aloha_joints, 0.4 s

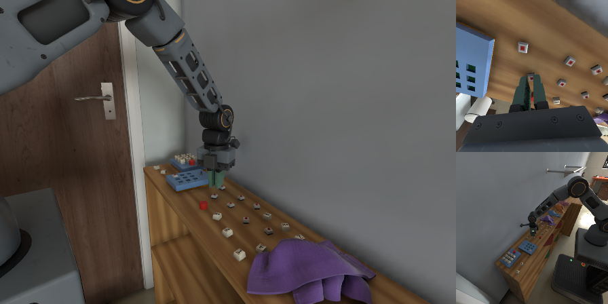R joints -11 45 94 0 41 -16, 546 97 49, 0 0 -100, 45 -89 0, 9. Torso joints 465. Base. Camera 164 -386 318, 63 72 -28, 75 -66 2
[-0.197, 0.779, 1.642, -0.002, 0.717, -0.271, 0.10, 0.465, 0.000, 0.000, 0.000]

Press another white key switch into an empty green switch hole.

[-0.200, 0.820, 1.631, -0.004, 0.687, -0.264, 0.10, 0.465, 0.000, 0.000, 0.000]
